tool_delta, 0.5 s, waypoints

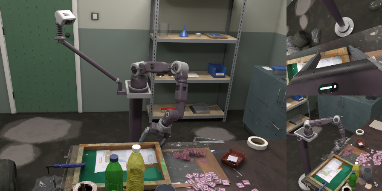R 76 823 1303, -36 87 33, 93 34 11, 110. Camera 852, 1 38 92, 100 -4 0

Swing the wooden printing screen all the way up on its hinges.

R513483469517500507499
